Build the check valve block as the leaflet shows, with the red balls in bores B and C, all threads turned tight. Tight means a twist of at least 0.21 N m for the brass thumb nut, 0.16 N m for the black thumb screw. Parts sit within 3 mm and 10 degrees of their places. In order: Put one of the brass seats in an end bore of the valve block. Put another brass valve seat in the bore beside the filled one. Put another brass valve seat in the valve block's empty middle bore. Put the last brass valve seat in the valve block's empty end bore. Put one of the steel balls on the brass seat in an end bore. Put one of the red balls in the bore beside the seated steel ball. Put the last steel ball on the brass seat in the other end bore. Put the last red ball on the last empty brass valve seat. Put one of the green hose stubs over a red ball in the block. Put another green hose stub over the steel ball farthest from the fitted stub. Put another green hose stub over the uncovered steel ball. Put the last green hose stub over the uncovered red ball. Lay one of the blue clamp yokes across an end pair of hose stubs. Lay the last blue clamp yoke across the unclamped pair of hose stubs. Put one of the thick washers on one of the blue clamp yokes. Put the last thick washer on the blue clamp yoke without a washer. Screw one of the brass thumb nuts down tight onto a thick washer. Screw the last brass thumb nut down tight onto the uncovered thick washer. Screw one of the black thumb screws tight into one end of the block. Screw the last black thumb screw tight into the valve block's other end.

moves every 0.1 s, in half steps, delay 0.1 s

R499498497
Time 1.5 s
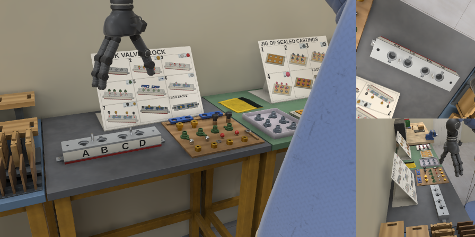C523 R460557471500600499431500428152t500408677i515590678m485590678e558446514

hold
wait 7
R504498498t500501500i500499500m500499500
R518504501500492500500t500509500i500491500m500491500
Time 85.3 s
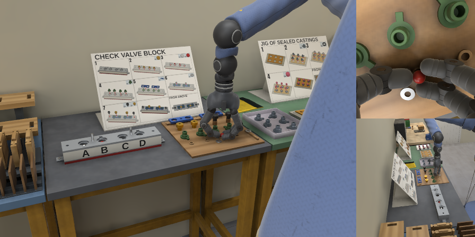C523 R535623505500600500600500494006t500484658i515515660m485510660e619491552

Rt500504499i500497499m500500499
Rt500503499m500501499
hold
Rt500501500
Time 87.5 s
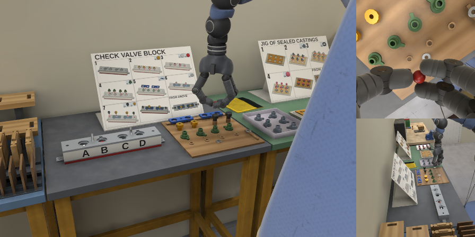C523 R525590503500600501593500464003t500486658i515514660m485510659e619473545

R405464478500528500500e413476482
R398480476500526500500e405488485
R396492477500526500500e402496485
R396496477499526502500e404500482
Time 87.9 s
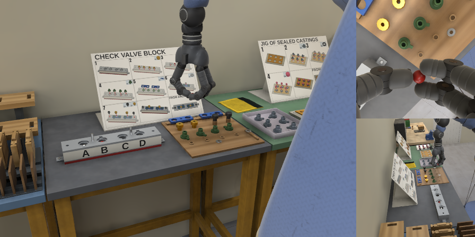C523 R505584499501600500584499446003t500486658i515514660m485510659e601466541

R398498476501526503500
R398498476501528503500
R398500476501528503500
R396504477502526501500e406512471
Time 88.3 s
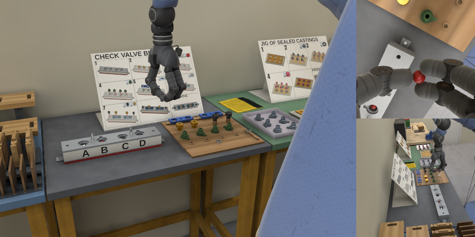C523 R480584494501600500570499429003t500486658i515514660m485510659e575466535

R398514476502526501500e407516470
R403526477501526503500e411530474
R414548481501528503500e419546481
R430566485501528503500e427554486
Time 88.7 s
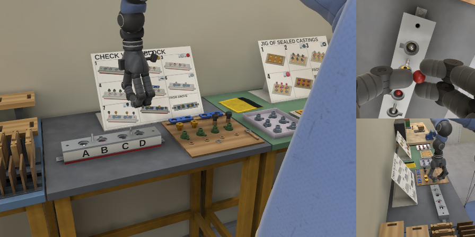C523 R461588490501600500557499418003t500486658i515514660m485510659e559469529

R449580489501526503500
R466584492502524504500
R482576495502516504500
R492560498
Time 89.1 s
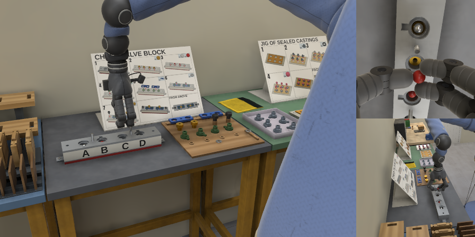C523 R451605488501600500541500409003t500486658i515514660m485510659e545480527

R499540497
R502524497m500500501
R502510497
hold
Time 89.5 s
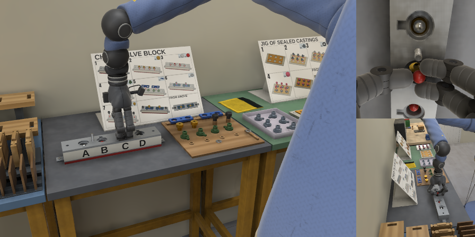C523 R450613488500600500540500408003t500486658i515514660m485510660e543487528

hold
Ri500498499
Rt500501500i500499500
Rt500499500i500501500m500501500
Rt500498500i500502500m500503500
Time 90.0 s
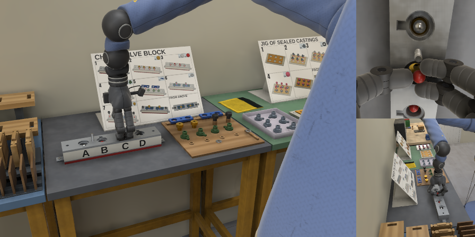C523 R450613488500600500540500408004t500486658i515514660m485510660e543488528

Rt500496500i500504500m500504500
Rt500495500i500505500m500505500
Ri500504500m500507500
Ri500501500m500505500
